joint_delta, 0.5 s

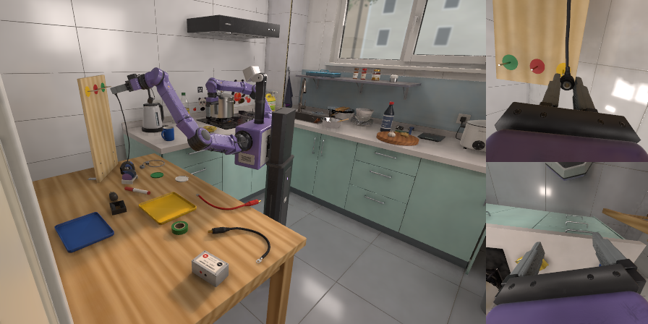R joints 145 25 60 84 99 117 -172, 476 -112 226, 0 0 -100, 0 100 0, 94. L joints 153 75 80 75 -93 -89 44, 494 651 461, 82 50 -28, -51 86 3, 27. Torso joints 549. Base. Camera -612 1489 626, 42 -83 -37, -88 -47 3

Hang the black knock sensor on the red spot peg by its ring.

R500500500500500500500500 L463470467549387607624473 B500500500
